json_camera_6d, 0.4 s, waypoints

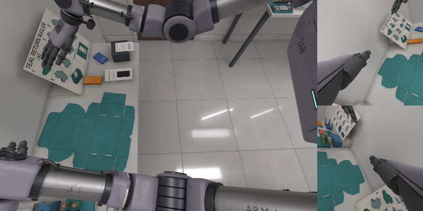R -328 -191 617, -3 40 91, -82 52 -26, 29, tips 55 104 74, 30 143 97, 5 154 102, -20 145 97, -44 119 89. L -353 184 450, -3 40 92, 82 54 -21, 29, tips 55 -104 74, 30 -143 97, 5 -153 102, -20 -145 98, -44 -119 89. Base. Camera 1667, 3 -40 -91
{"right": {"position": [-0.328, -0.191, 0.617], "rotation": [0.578, 0.754, -0.312, -0.815, 0.519, -0.257], "gripper": 0.029, "thumb": [0.055, 0.104, 0.074], "index": [0.030, 0.143, 0.097], "middle": [0.005, 0.154, 0.102], "ring": [-0.020, 0.145, 0.097], "little": [-0.044, 0.119, 0.089]}, "left": {"position": [-0.353, 0.184, 0.450], "rotation": [0.574, -0.743, 0.345, 0.819, 0.535, -0.208], "gripper": 0.029, "thumb": [0.055, -0.104, 0.074], "index": [0.030, -0.143, 0.097], "middle": [0.005, -0.153, 0.102], "ring": [-0.020, -0.145, 0.098], "little": [-0.044, -0.119, 0.089]}, "base": [0.000, 0.000, 0.000]}

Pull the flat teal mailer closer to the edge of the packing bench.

{"right": {"position": [-0.328, -0.185, 0.632], "rotation": [0.577, 0.754, -0.312, -0.816, 0.518, -0.257], "gripper": 0.029, "thumb": [0.055, 0.104, 0.074], "index": [0.030, 0.143, 0.097], "middle": [0.005, 0.154, 0.102], "ring": [-0.021, 0.145, 0.097], "little": [-0.044, 0.121, 0.087]}, "left": {"position": [-0.354, 0.190, 0.465], "rotation": [0.573, -0.743, 0.345, 0.819, 0.535, -0.207], "gripper": 0.029, "thumb": [0.056, -0.104, 0.075], "index": [0.030, -0.143, 0.097], "middle": [0.005, -0.153, 0.102], "ring": [-0.020, -0.145, 0.098], "little": [-0.044, -0.121, 0.087]}, "base": [0.000, 0.000, 0.000]}
